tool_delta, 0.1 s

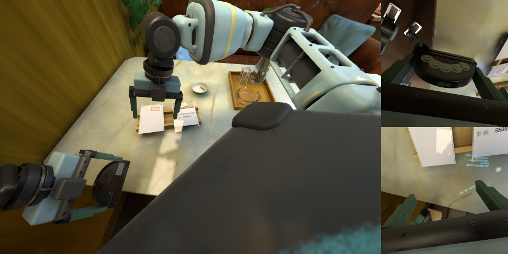R -108 307 259, -22 95 -21, 95 26 18, 110. L -208 346 66, 40 89 20, 17 -29 94, 107. Base. Head -43 56. Camera 446, 0 83 56, 100 0 0

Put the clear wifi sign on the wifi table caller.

R527523497495494502500 L483517506506511514490 B500500500
